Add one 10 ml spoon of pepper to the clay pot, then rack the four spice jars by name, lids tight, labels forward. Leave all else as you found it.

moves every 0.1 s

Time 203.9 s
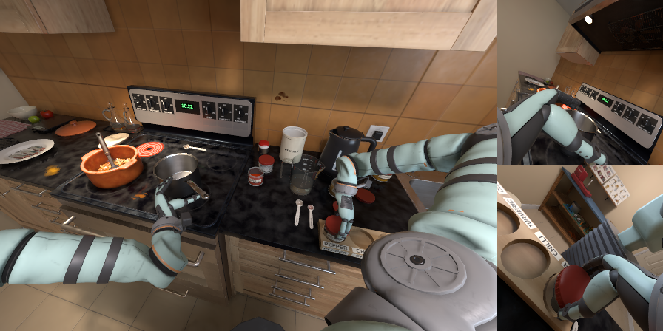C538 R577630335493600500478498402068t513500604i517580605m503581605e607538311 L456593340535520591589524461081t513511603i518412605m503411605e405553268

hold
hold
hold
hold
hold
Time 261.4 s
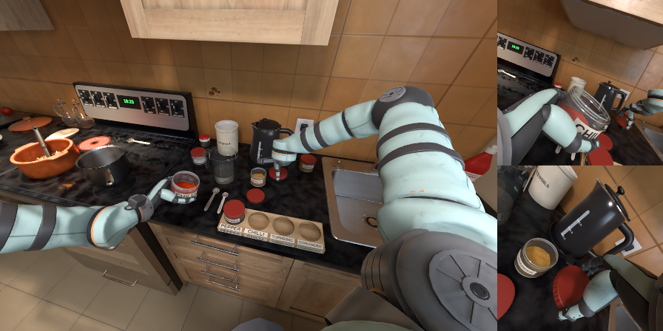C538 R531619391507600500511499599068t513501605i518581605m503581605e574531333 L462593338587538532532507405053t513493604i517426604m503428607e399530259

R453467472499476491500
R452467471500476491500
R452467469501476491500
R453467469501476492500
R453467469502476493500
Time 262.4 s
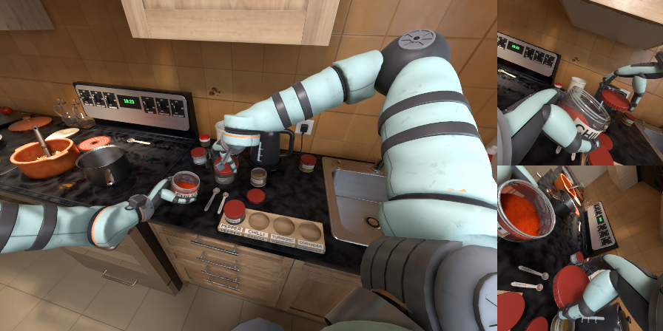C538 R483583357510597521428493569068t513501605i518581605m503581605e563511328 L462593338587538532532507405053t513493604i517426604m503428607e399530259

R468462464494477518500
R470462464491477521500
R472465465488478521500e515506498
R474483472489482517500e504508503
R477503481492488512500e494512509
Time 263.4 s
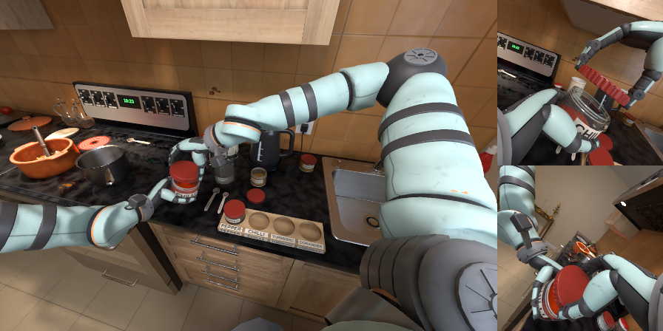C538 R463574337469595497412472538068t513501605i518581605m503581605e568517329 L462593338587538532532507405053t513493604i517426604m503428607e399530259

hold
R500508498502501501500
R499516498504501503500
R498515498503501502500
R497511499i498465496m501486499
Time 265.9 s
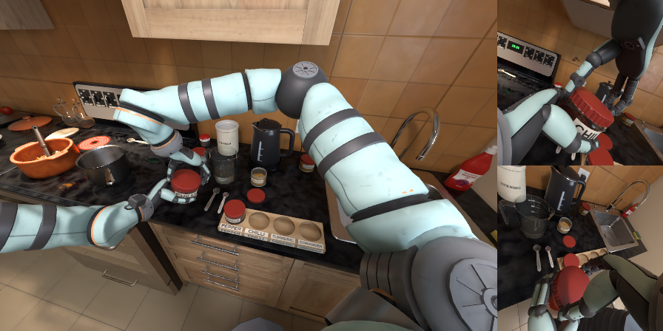C538 R461582338469595497593530522068t512500605i518580605m503581605e525523331 L462593338587538532532507405053t512493604i517426604m503428607e399530259

R501499499485545499500
R501500500485545499500
R501500500484545499500e499526508
R501499499484545499500
R501500500484544499500
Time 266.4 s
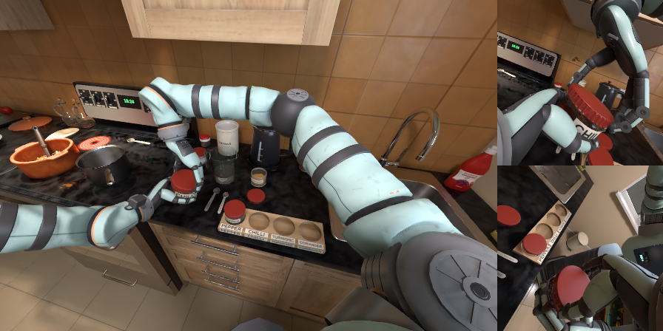C538 R461582338469595496574522437068t513500605i518581605m503581605e525534334 L462593338587538532532507405053t512493604i517426604m503428607e399530259

R501500500484544499500
R502499499484545499500
R502500499484545499500
R502500499484545499500e527539507
R501499499484545499500
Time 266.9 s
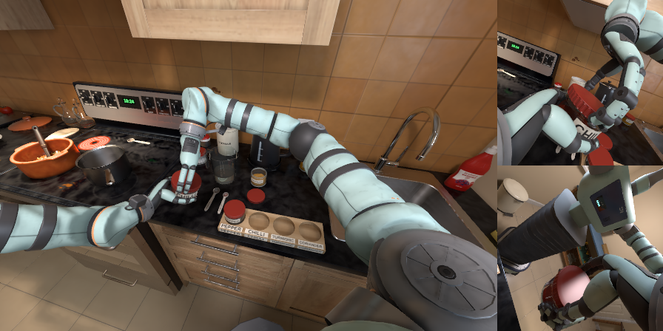C538 R461582338467594496501496400068t513500605i518581605m503581605e537553339 L462593338587538532532507405053t512493604i517426604m503428607e399530259

R501499499484544499500
R501499499484543499500
R500499499487536499500e525530495
R500499499491527500500t513543492i496465496
R499499499494516501500t517543492m499484499
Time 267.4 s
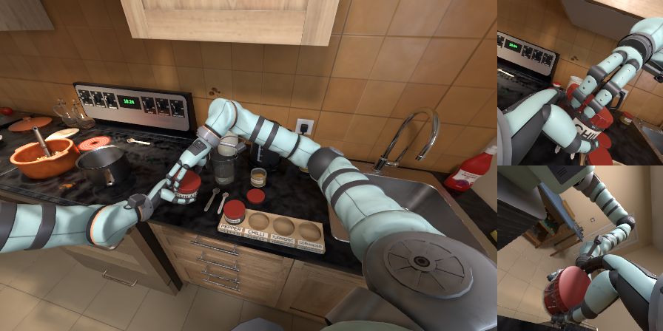C538 R461583337466594495444476421067t504502604i521580605m506582605e552569338 L462593338587538530530506405053t512492603i518426604m503429607e398531259

hold
Rt520543492m498484499
R499498500
Rt521543492i494465496
Rt521544491m497484499
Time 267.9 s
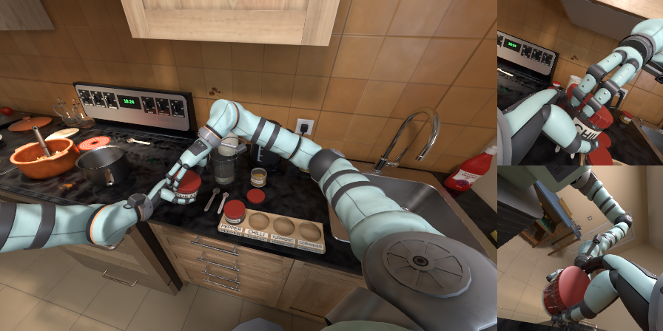C538 R462583337466594495443475422068t507501604i521580605m505582605e553570338 L462593338588539529529506405052t512492603i518426604m503429607e399531259

hold
Rt520544491
hold
Rt520544490m498485499
hold
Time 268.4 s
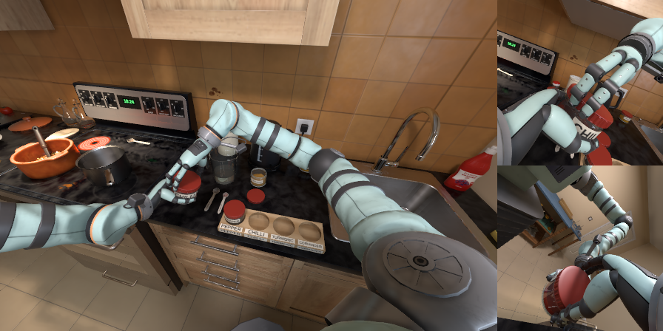C538 R461583337466594495444475421068t510501604i520580605m504582605e553570338 L462593338588539529529505404052t512492603i518426604m503429607e399531259

R499498500499505499500
R500498499496513499500
R500497499493521500500
R501497500493518500500 Lt505457487i499527497m501526492
R501497500496511500500t522545490i494464495
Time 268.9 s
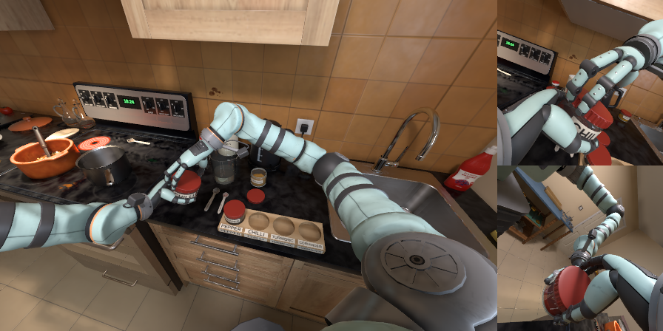C538 R462583337466594495431472433067t506501604i522580605m504582605e556572337 L462593338588539527528505404051t512492603i518427604m503430607e398531259

hold
hold
hold
R499497501
hold
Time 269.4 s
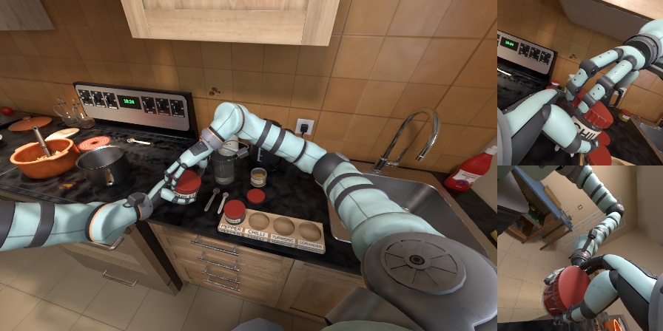C538 R462583337466594496431472433067t506501604i522580605m504582605e556572337 L462593338588539527527505404051t512492603i518427604m504430607e398531258

hold
hold
hold
Lt504459489i499525497m500522494
Lt502474499i499514502m500512498
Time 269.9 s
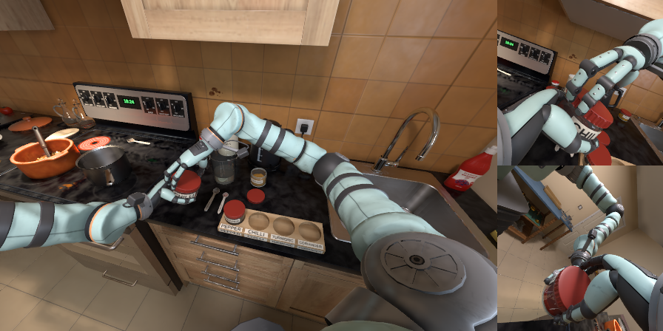C538 R461583337466594496431472433067t506501604i522580605m504581605e556572337 L462593338588539527527505404051t512492603i518427604m504430607e398531258

Lt501502503i500498503m500492500
Lt501514501i500488501m500482499
Lt501514498i500490499m500480497
Rt506546491i497466496m502492500 Lt501510497i500489497m500486497
Rt495544492 Lt501505498i500494498m500495499
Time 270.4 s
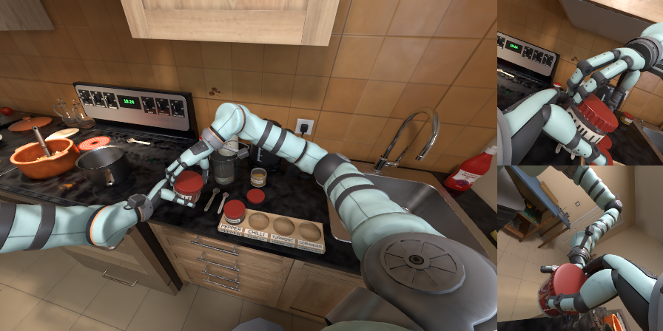C538 R461583338466594496428471437063t534501603i513579605m499575605e557572337 L462593338587539531531507405081t513514602i518410604m503410605e399530259

Rt490543493i501467497m504495500 Lt501501500i500498499
R502497498t487543493i503468497m505494500 Lm500501500
R508495500t485543493 Lt501498501m500501500
R516493503t486543493i503466497 Lt501497501
R525491505500499499500t487543492m505490499 Lt500496501
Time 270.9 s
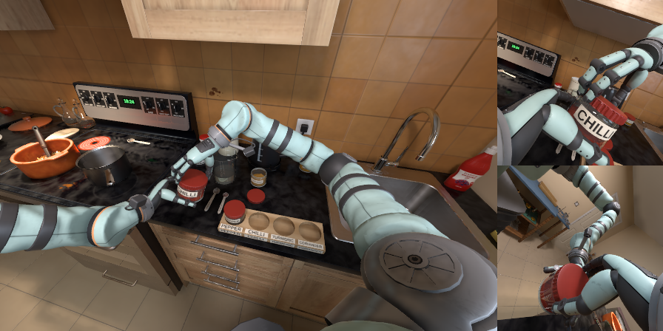C538 R467581339466594496428471437066t522501605i515581605m500579606e560572337 L462593338587538532532507405081t514513602i518410604m503410605e399530259

R532494507500498495500 Lt499497501i500500501
R536503507500494486500t493543492
R536515505500491477500
R532526502500491473500
R531533501501494474500
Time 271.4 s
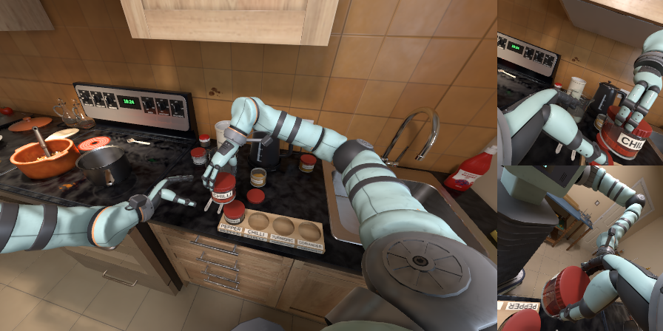C538 R486590343500600494430496429068t510501604i517581605m502581605e566562337 L462593338587539532532507405081t513511603i518412605m503410605e399530259

R537534501502500483500
R542533502502507495500
R546531502503513503500t505543492m503486499
R545527502503515507500
R536520502502512507500
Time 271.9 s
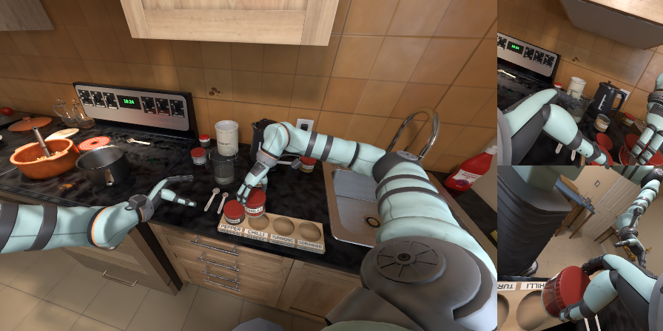C538 R509607345501600498418500443068t510501604i517581605m502581605e587565328 L462593338587539532532507405081t513511603i518413605m503410605e398530259

R523513501502508504500
R509506500501504501500
R500500499500501500500
hold
Rt505543492
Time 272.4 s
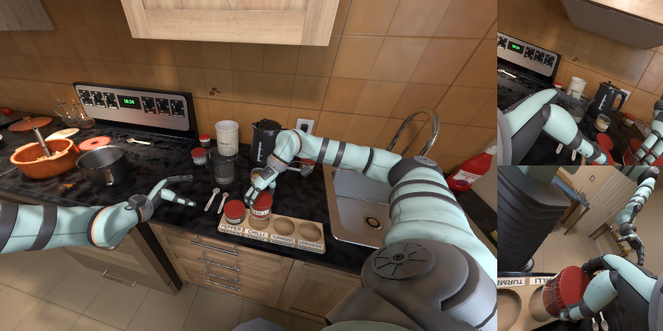C538 R514610345499600499415498447068t510501604i517581605m502581605e595565324 L462593338587538532532507405081t513511603i518413605m503410605e399531259

R501498498
hold
hold
R500498498 L500499497
hold
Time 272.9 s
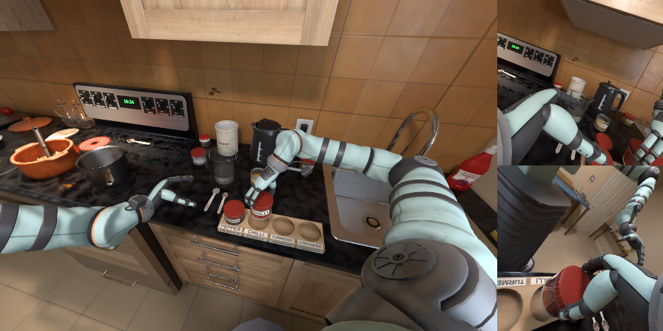C538 R514610345499600499415498447068t511501604i517581605m502581605e595565324 L462593338587539532532507405081t513511603i518413605m503410605e399530259

hold
hold
Rt505544492i498464496
hold
hold
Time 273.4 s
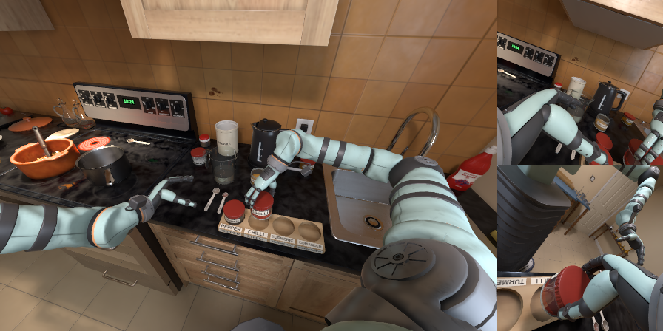C538 R514610345499600499415498447068t513501605i516581605m502581605e595565323 L462593338587539532532507405081t513511603i518413605m503410605e399530259

hold
hold
hold
hold
hold
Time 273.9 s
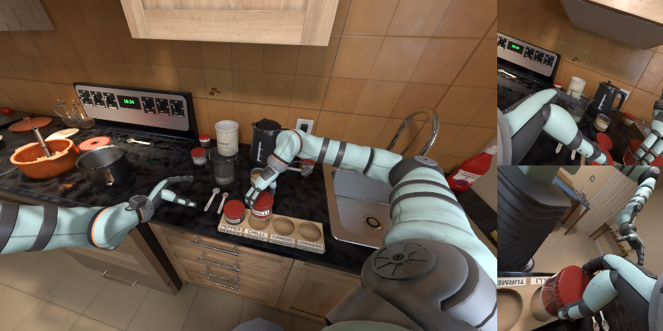C538 R514610345499600499415498447068t513500605i516581605m502581605e595565323 L462593338587539532532507405081t513511603i518413605m503410605e399530259

hold
hold
hold
Rt502544492
hold
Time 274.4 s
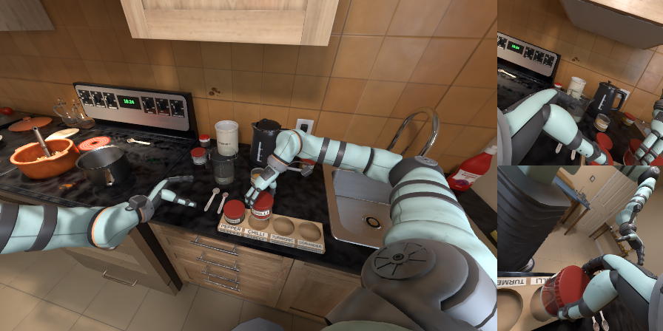C538 R514610345499600499415498447068t513500605i516581605m502581605e595565323 L462593338587539532532507405081t513511603i518413605m503410605e399530259

hold
hold
hold
hold
hold
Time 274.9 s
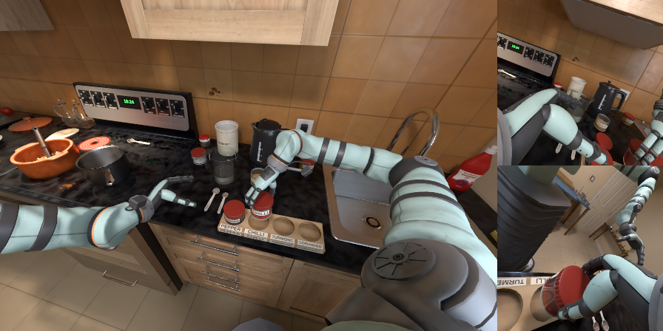C538 R514610345499600499415498447068t513500605i516581605m502581605e595565323 L462593338587539532532507405081t513511603i518413605m503410605e399530259

hold
hold
hold
Rt501544492i500464496
hold
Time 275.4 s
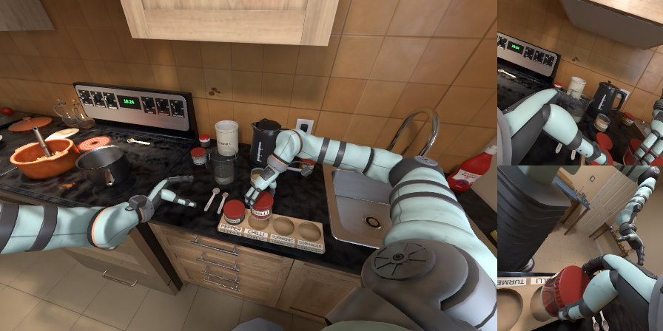C538 R514610345499600499415498447068t512501604i517581605m502581605e595565323 L462593338587539532532507405081t513511603i518413605m503410605e399530259

hold
hold
hold
hold
hold
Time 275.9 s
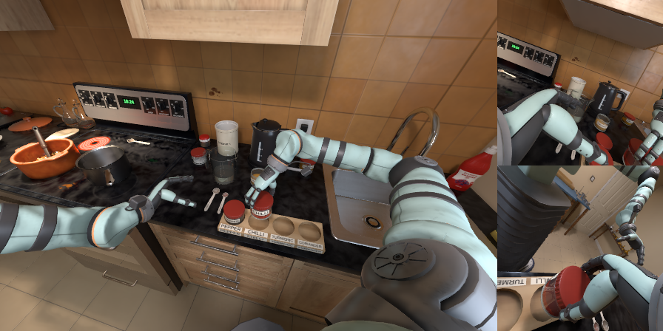C538 R514610345499600499415498447068t510501604i518581605m503581605e595565323 L462593338587539532532507405081t513511603i518413605m503410605e399530259

Rt505543492
hold
hold
hold
hold
